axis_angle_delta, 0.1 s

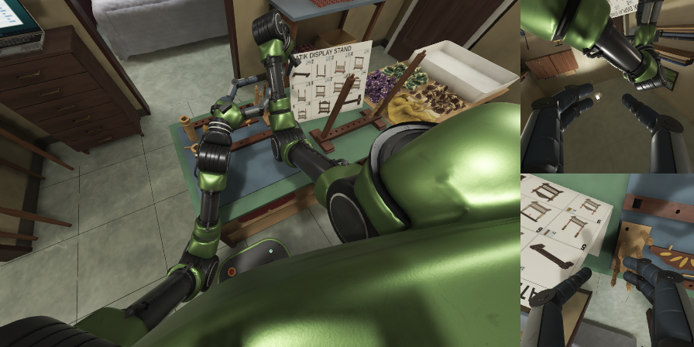R 692 -424 225, 15 -17 -97, -26 94 -21, 44, tips 0 -31 145, 12 30 147, -12 30 147. L 493 -221 362, 24 -94 23, 91 30 27, 39, tips 0 29 145, 12 -28 146, -12 -27 146. Base. Head -26 61. Camera 93 -29 673, 43 -21 -88, -43 -90 0

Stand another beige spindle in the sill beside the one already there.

right position: 2.3 1.8 -4.9; rotation: 0.40 0.50 0.77 16.7; gripper: 4.4; thumb: 0.0 0.0 0.0; index: 0.0 0.0 0.0; middle: 0.0 0.0 0.0
left position: 0.0 0.0 0.0; gripper: 4.0; thumb: 0.0 0.0 0.0; index: 0.0 0.0 0.0; middle: 0.0 0.0 0.0
base: 0.0 0.0 0.0
head: 0.1 0.0
